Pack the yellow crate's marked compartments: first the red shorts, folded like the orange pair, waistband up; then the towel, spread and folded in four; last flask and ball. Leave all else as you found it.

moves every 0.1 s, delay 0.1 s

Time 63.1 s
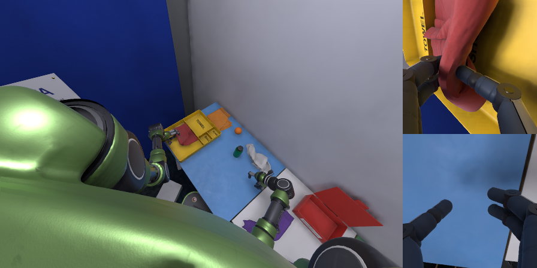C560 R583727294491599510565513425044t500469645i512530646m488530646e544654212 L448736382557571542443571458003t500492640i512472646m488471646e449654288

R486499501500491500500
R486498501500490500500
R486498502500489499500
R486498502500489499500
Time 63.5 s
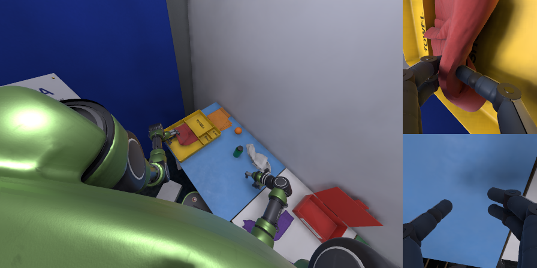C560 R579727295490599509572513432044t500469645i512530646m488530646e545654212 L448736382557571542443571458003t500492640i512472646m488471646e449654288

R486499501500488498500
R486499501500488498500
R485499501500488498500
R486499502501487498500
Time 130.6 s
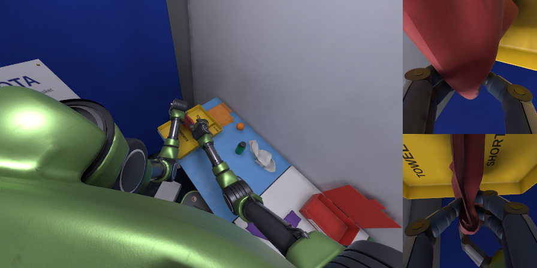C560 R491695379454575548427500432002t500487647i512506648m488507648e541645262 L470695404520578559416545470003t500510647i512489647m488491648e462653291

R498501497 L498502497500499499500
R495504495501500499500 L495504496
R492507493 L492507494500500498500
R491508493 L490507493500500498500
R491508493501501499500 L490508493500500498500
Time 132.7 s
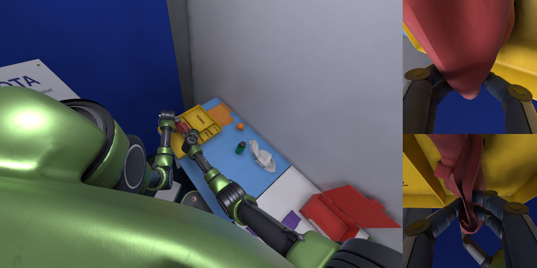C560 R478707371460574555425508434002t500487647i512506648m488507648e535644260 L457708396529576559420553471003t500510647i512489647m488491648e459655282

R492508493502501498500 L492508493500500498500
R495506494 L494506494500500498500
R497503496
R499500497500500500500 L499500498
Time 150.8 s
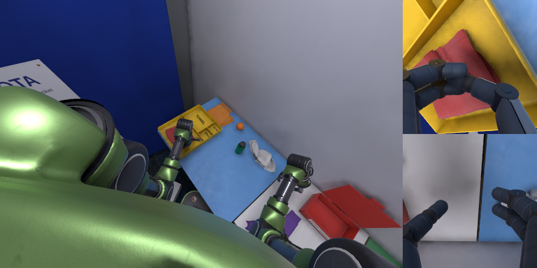C560 R626703286500600500432500573055t500463645i512535646m488536646e563656228 L483712359505591541489541409000t500483631i512491626m488491626e459656269

Lt500519511i500487506m500487506
Li500487506m500487506
Li500487506m500487506
Li500487506m500487506
hold
Li500487506
Lm500487506
hold
hold
Lt500519511i500487506
hold
Lm500487506
hold
hold
Li500487506
hold
hold
Lm500487506
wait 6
L499497500501500500500
L499494500503500500500
L499490501505500500500
L499487502507500499500
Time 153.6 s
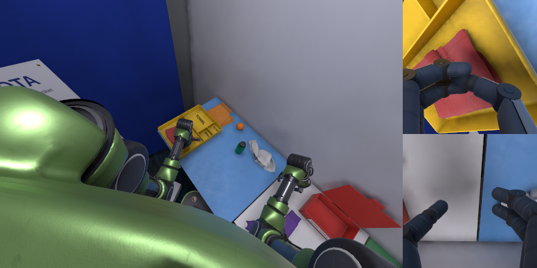C560 R626703286500600500432500573055t500463645i512535646m488536646e563656228 L482711359505591541489542410000t500486632i512493628m488494628e459656268

L499486503508500499500
L499486503508500499500
L499487503507500499500
L499489503506500499500
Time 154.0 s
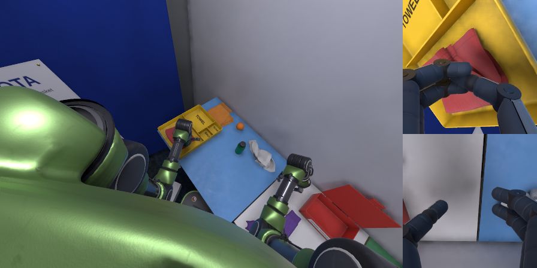C560 R626703286500600500432500573055t500463645i512535646m488536646e563656228 L482707360506588548490548413000t500486632i512493628m488494628e458656265

L499492501
hold
hold
hold
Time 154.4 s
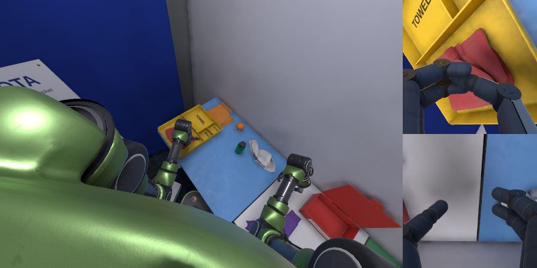C560 R626703286500600500432500573055t500463645i512535646m488536646e564656228 L482704361506585552490553416000t500486632i512493628m488494628e458656264

hold
Lt500521511m500485508
Lt500532517i500475514m500474515
Lt500562520i500454521m500454521
Lt500584514i500436518m500436517
Li500443509m500445505
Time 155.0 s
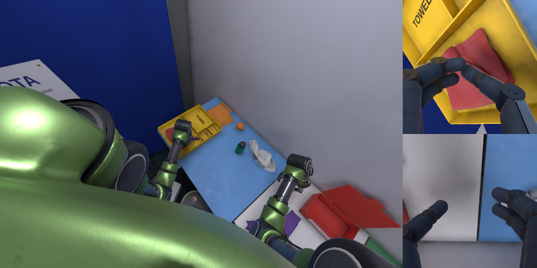C560 R626703286500600500432500573055t500463645i512535646m488536646e564656228 L482704361506585553490553416033t500519650i512470647m488466647e458656263

Lt500540493i500473498
Li500488497
Lt500507497m500497499
hold
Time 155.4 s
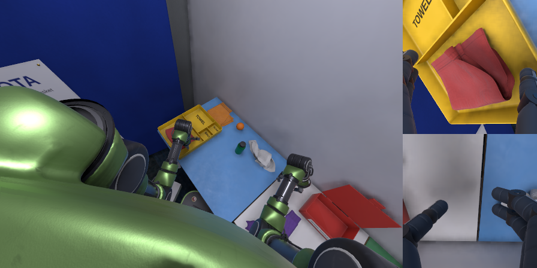C560 R626703286500600500432500573055t500463645i512535646m488536646e564656228 L482704361506585552490553416126t500576646i512428648m488426647e458656263

L500500501t500491499i500507499m500509500
L501500503501501500500t500487499i500512499m500513500
L501500505502501500500t500490499i500510499
L502500506502502500500t500490499i500510499m500510499
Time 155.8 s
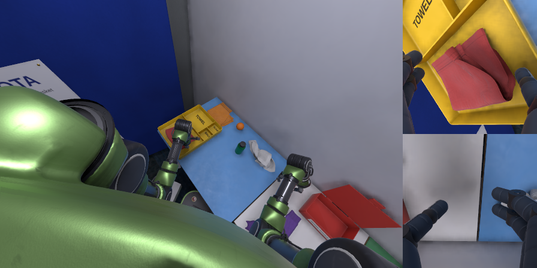C560 R626703286500600500432500573055t500463645i512535646m488536646e564656229 L482704362506585553490553416112t500565646i512436647m488436647e458656264

L502500507502502499500t500488500i500512500m500511500
L503501508503502499500t500488500i500512500m500512500
L503501508503503499500t500488500i500511500m500511500
L503502508504503500500t500494500i500505500m500505500
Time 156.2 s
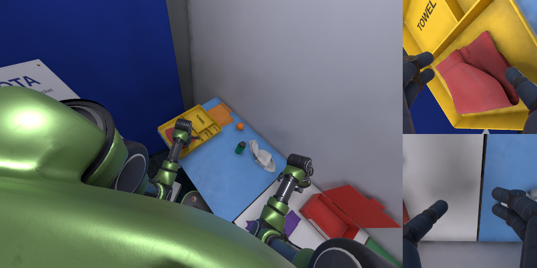C560 R626703286500600500432500573055t500463645i512535646m488536646e564656228 L483705364508583555488555417086t500552645i512449646m488449647e458656265

L503502508503503500500i500503500m500502500
L504503508504503499500t500495500i500505500m500504500
L504504508504503499500t500486499i500511500m500511500
L504505506504503499500t500497500i500503500m500503500
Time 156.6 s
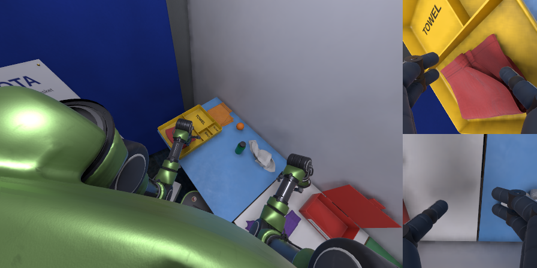C560 R626703286500600500432500573055t500463645i512535646m488536646e564656228 L484705367510581558486558420073t500545645i512456646m488455647e458656266

L504506505t500504500i500497500m500498500
L505508504502502500500i500495500m500496500
L506511503
L506515502501501500500
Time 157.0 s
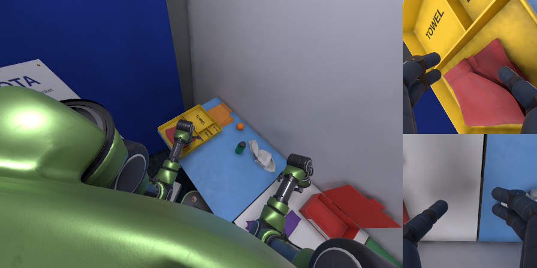C560 R626703286500600500432500573055t500463645i512535646m488536646e564656228 L486708369512579560484561422073t500545645i512456647m488456647e458656266

L505518502
L505520501
L504519501
L503517500
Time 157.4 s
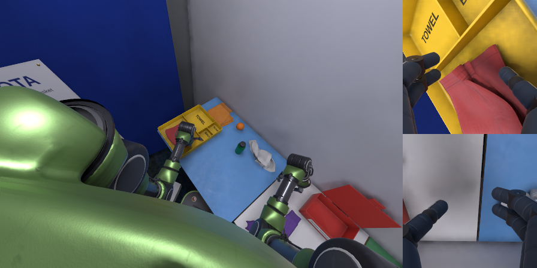C560 R626703286500600500432500573055t500463645i512535646m488536646e563656228 L488713370512579560484561423074t500546645i512455646m488456647e459656267

L502513500
L502511500
L502509500
L501508499
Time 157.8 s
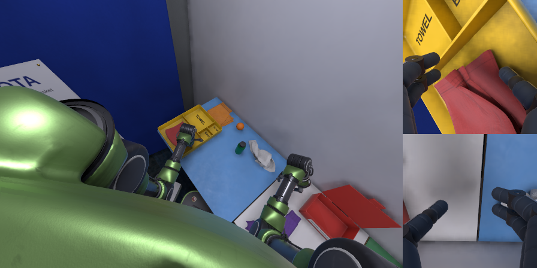C560 R626703286500600500432500573055t500463645i512535646m488536646e563656228 L489718370512579560484561423074t500546645i512455646m488456647e459656268

L501506500
L500505499
L500504499
L500504499
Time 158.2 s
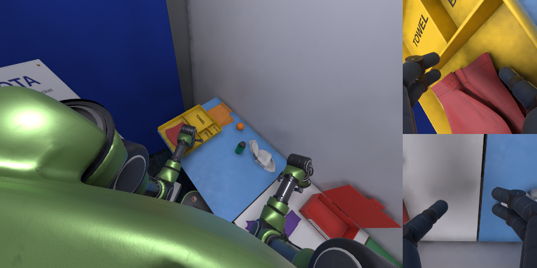C560 R626703286500600500432500573055t500463645i512535646m488536646e563656228 L489720370512579560484561423074t500546645i512455646m488456647e459656268

hold
hold
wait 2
L499500501
L497501503
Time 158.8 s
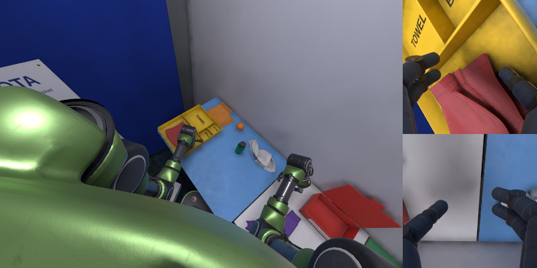C560 R626703286500600500432500573055t500463645i512535646m488536646e563656228 L489721370512579560484561423074t500546645i512455646m488456647e459656268

L496501504
L496501504
L496500504
L496500504
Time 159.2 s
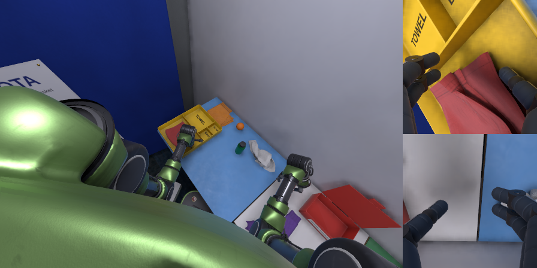C560 R626703286500600500432500573055t500463645i512535646m488536646e563656228 L488721371512579560484561423074t500546645i512455646m488456647e459656269

L495500504
L495500504
L495499505
L495499505
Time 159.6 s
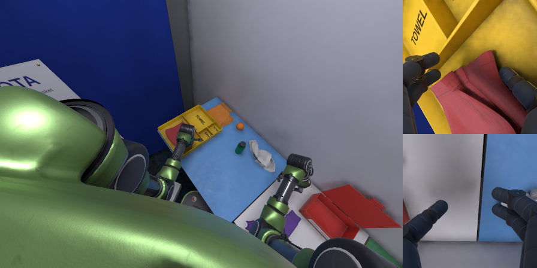C560 R626703286500600500432500573055t500463645i512535646m488536646e563656228 L487722373512579560484561423074t500546645i512455646m488456647e460656270

L495499505
L495500504
L495499504
L495499504
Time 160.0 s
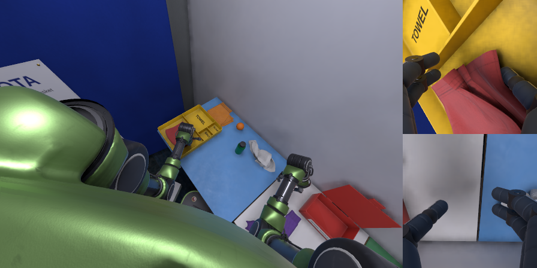C560 R626703286500600500432500573055t500463645i512535646m488536646e563656228 L486722374512579560484561423074t500546645i512455646m488456647e460656271

L495499504
L495499503
L496500502
hold
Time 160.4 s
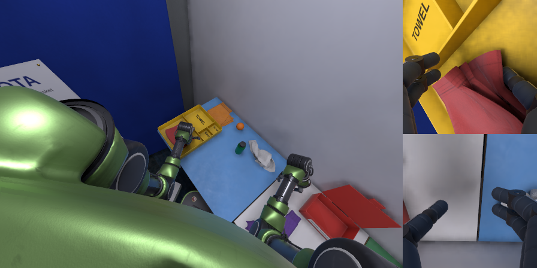C560 R626703286500600500432500573055t500463645i512535646m488536646e563656228 L484721376512579560484561423074t500546645i512455646m488456647e460656273

hold
L499499500
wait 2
L500499502
L501500504
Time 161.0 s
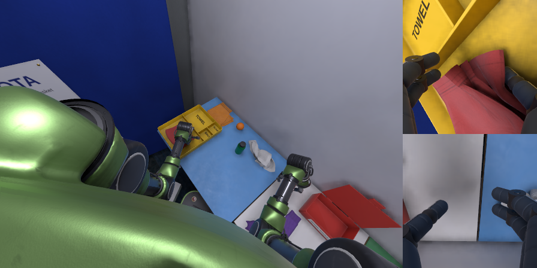C560 R626703286500600500432500573055t500463645i512535646m488536646e563656228 L484721376512579560484561423074t500546645i512455646m488456647e460656273

L502500506
L502500507
L503499507
L503499506
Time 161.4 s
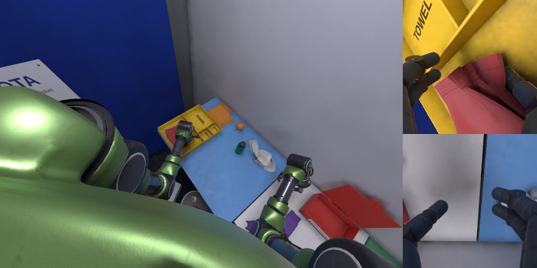C560 R626703286500600500432500573055t500463645i512535646m488536646e564656228 L484722378512579560484561423074t500546645i512455646m488456647e460656275

L504500504
L505500504
L506500503
L506499504
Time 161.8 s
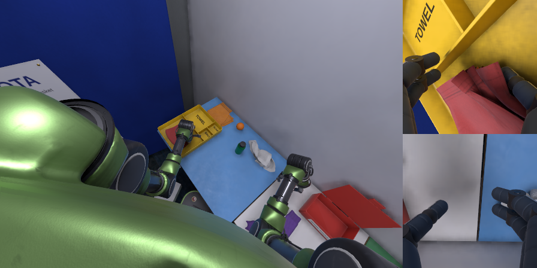C560 R626703286500600500432500573055t500463645i512535646m488536646e563656228 L486722380512579560484561423074t500546645i512455646m488456647e461656277

L506499504
L506500504
L507500503
L507500503
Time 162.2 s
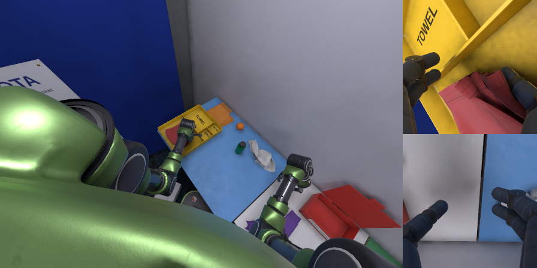C560 R626703286500600500432500573055t500463645i512535646m488536646e563656228 L488722381512579560484561423074t500546645i512455646m488456647e462655278

L507499504
L507499504
hold
hold
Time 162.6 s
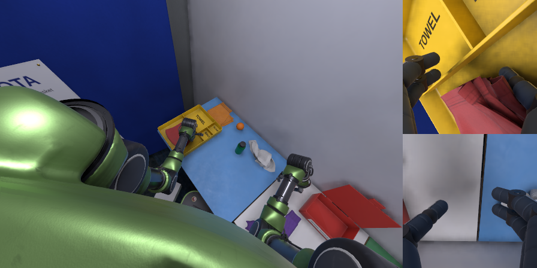C560 R626703286500600500432500573055t500463645i512535646m488536646e563656228 L490722383512579560484561423074t500546645i512455646m488456647e462655280

hold
hold
L501500496
L503500494
L505499491
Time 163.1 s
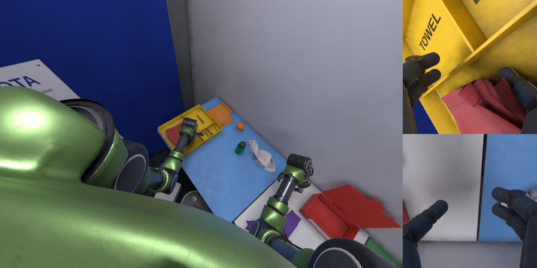C560 R626703286500600500432500573055t500463645i512535646m488536646e563656228 L491722383512579560484561423074t500546645i512455646m488456647e463655281

L506499489
L506498487
L506497487
L504496488
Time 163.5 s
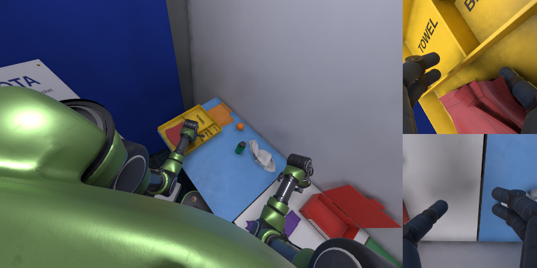C560 R626703286500600500432500573055t500463645i512535646m488536646e563656228 L492721379512579560484561423074t500546645i512455646m488456647e462655278

L503495490
L501491491
L499487492
L497484492
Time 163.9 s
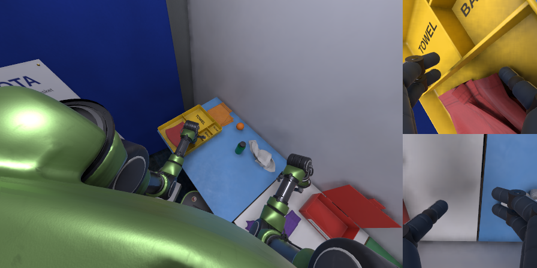C560 R626703286500600500432500573055t500463645i512535646m488536646e563656228 L493719376512579560484561423074t500546645i512455646m488456647e461656276

L496482492
L495482492
L495483491
L496484491
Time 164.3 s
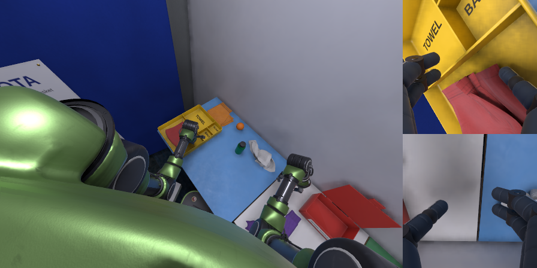C560 R626703286500600500432500573055t500463645i512535646m488536646e563656228 L492714374512579560484561423074t500546645i512455646m488455647e460656273

L496486491
L497487491
L497489492
L498490492
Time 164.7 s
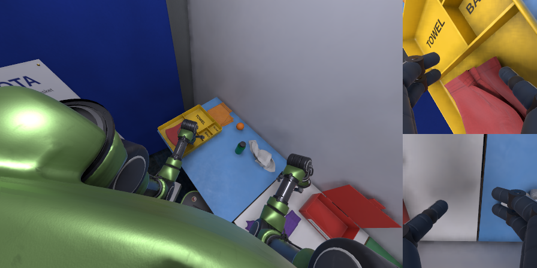C560 R626703286500600500432500573055t500463645i512535646m488536646e563656228 L491710371512579560484561423074t500546645i512455646m488455647e460656270

L498492493
hold
hold
hold
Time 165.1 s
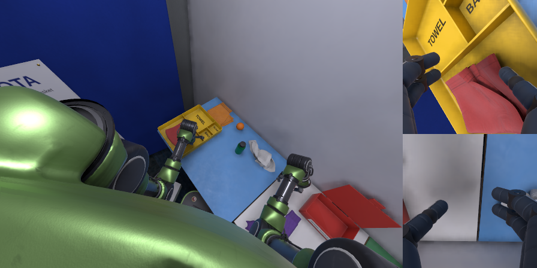C560 R626703286500600500432500573055t500463645i512535646m488536646e563656228 L491708370512579560484561423074t500546645i512455646m488455647e459656268

hold
L498500498499497499500t500496500i500504500m500504500
L496501497497494498500t500488500i500512500m500512500
L494502496495491496500t500488500i500512500m500512500
L493503496494489495500t500488500i500512500m500512500
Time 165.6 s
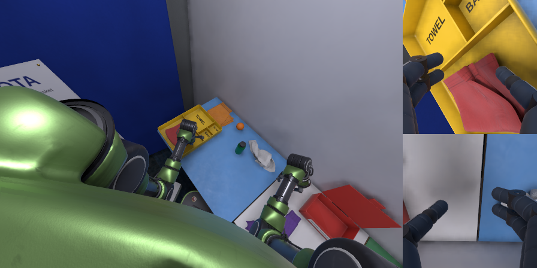C560 R626703286500600500432500573055t500463645i512535646m488536646e563656228 L490708369511580559487560421060t500539645i512462647m488462647e459656268

L492504496493487495500t500496500i500503500m500503500
L491505495492486495500t500493499i500505499m500505499
L491506494491484494500t500497500i500503500m500504500
L490506494490483494500t500495500i500505500m500505500
